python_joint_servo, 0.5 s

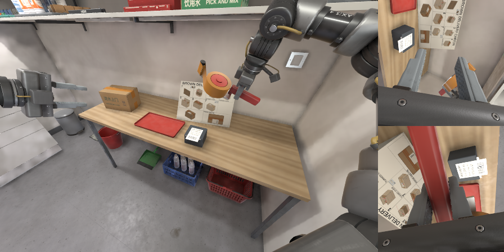R joints 134 44 -114 90 -84 17 87, 585 -390 367, 33 0 -94, -68 69 -24, 22. L joints 127 55 -110 112 -27 7 23, 606 190 428, 59 -69 -42, 28 -32 91, 41. Torso joints 700. Base. Head -17 38. Camera 133 -26 609, 76 -23 -61, -30 -96 0
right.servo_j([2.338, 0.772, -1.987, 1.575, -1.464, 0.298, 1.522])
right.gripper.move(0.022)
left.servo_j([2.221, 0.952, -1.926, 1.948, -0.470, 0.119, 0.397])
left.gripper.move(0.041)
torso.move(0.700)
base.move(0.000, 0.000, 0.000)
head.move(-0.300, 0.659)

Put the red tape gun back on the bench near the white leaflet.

right.servo_j([2.317, 0.763, -2.052, 1.538, -1.406, 0.331, 1.619])
right.gripper.move(0.000)
left.servo_j([2.222, 0.949, -1.925, 1.943, -0.470, 0.123, 0.398])
